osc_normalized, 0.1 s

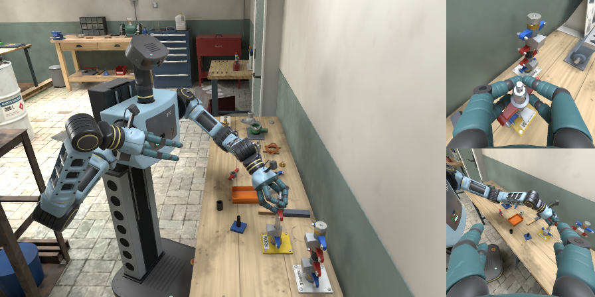R 322 -298 410, 33 82 -47, 94 -33 8, 112, tips 19 -66 131, 19 66 131, -19 66 131, -19 -66 131. L 637 -128 176, 73 -36 -59, -44 -90 0, 0, tips 19 10 128, 19 -4 126, -19 -22 131, -19 19 131. Base. Camera 796 -925 800, -36 81 -46, 91 41 -1

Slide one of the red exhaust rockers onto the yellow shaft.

[0.000, 0.000, 0.000, 0.000, 0.000, 0.000, -1.00, 0.000, 0.000, 0.000, 0.000, 0.000, 0.000, 0.000, 0.000, 0.000, 0.000, 0.000, 0.000, -0.003, -0.001, -0.094, 0.000, 0.000, 0.000, 1.00, 0.000, 0.000, 0.000, 0.000, 0.000, 0.000, 0.000, 0.000, 0.000, 0.000, 0.000, 0.000, 0.000, 0.000, 0.000]
